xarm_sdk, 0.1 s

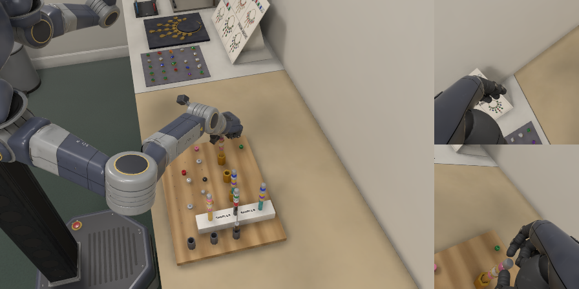R 572 -62 148, -6 14 -99, 84 55 3, 11, tips 17 29 106, 17 65 108, 7 43 74, -10 40 66, -22 39 59. L 505 339 417, 0 0 -100, -100 0 0, 96, tips 15 12 123, 21 -106 124, 4 -106 125, -13 -107 122, -28 -104 102. Base. Camera 390 -814 974, 15 65 -74, 97 -23 -1
right.set_servo_cartesian([572.3, -62.4, 147.8, 178.3, -8.7, 123.3])
right.set_gripper_position(93)
right.move_thumb(17.3, 28.7, 106.2)
right.move_index(17.4, 65.2, 108.2)
right.move_middle(6.7, 43.2, 73.6)
right.move_ring(-9.8, 40.0, 65.9)
right.move_little(-21.5, 39.4, 59.3)
left.set_servo_cartesian([505.0, 338.7, 416.7, 179.9, 0.0, -90.0])
left.set_gripper_position(850)
left.move_thumb(15.1, 12.0, 123.1)
left.move_index(21.1, -105.7, 124.2)
left.move_middle(4.0, -106.2, 125.3)
left.move_ring(-12.5, -106.9, 121.5)
left.move_little(-28.1, -104.4, 102.2)
base.move(0.0, 0.0, 0.0)

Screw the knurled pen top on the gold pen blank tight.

right.set_servo_cartesian([573.0, -62.3, 148.1, 178.3, -8.8, 136.3])
right.set_gripper_position(96)
right.move_thumb(17.3, 28.8, 106.2)
right.move_index(17.4, 65.2, 108.1)
right.move_middle(6.7, 44.0, 72.9)
right.move_ring(-9.9, 40.2, 65.7)
right.move_little(-20.7, 38.6, 59.9)
left.set_servo_cartesian([505.0, 338.6, 416.7, 179.9, 0.0, -90.0])
base.move(0.1, 0.1, 0.0)
